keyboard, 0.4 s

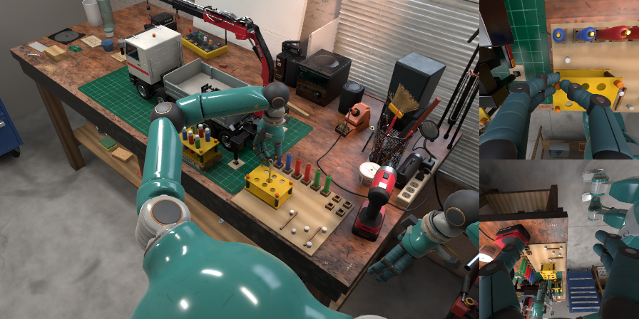R 341 746 478, -25 94 22, -67 0 -74, 110, tips 0 -64 146, 12 63 147, -12 63 147. L 87 820 876, -6 100 1, 69 5 -72, 2, tips 0 10 146, 12 -7 146, -12 -12 147. Base. Camera 1735, 0 69 73, 100 0 0

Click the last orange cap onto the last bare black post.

L> f3 x2
